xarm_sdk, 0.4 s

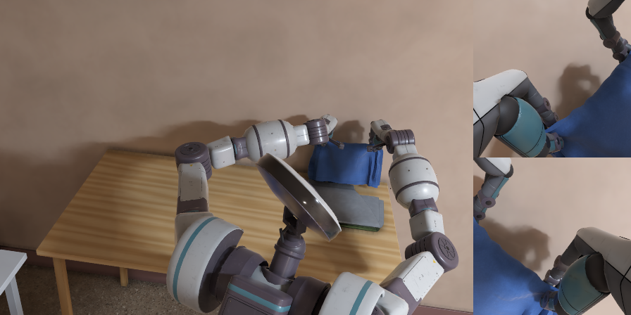R 1095 57 232, 49 20 -85, 68 52 52, 4, tips 23 38 154, 31 62 155, 7 63 155. L 1018 236 229, 48 20 -85, -86 -9 -51, 2, tips 22 -40 153, 32 -62 155, 5 -63 155. Base. Camera -758 -350 1224, 75 41 -52, 51 -86 5
right.set_servo_cartesian([1095.3, 57.4, 231.9, 148.7, 7.1, 123.4])
right.set_gripper_position(26)
right.move_thumb(23.0, 38.4, 153.9)
right.move_index(31.5, 62.2, 154.9)
right.move_middle(7.1, 62.8, 155.2)
left.set_servo_cartesian([1018.5, 235.6, 229.2, -149.4, 7.3, -80.0])
left.set_gripper_position(17)
left.move_thumb(22.1, -40.0, 153.4)
left.move_index(31.8, -62.3, 154.9)
left.move_middle(5.5, -63.3, 155.1)
base.move(0.0, 0.0, 0.0)

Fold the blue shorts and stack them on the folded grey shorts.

right.set_servo_cartesian([1095.2, 56.6, 228.1, 148.6, 7.2, 123.4])
right.set_gripper_position(0)
right.move_thumb(24.7, 71.8, 142.0)
right.move_index(28.9, 42.0, 145.5)
right.move_middle(6.8, 51.8, 149.4)
left.set_servo_cartesian([1018.1, 235.1, 224.8, -149.3, 7.4, -80.0])
left.set_gripper_position(0)
left.move_thumb(24.5, -69.7, 142.2)
left.move_index(28.1, -41.9, 145.6)
left.move_middle(6.6, -52.2, 149.2)
base.move(0.1, 0.0, 0.0)
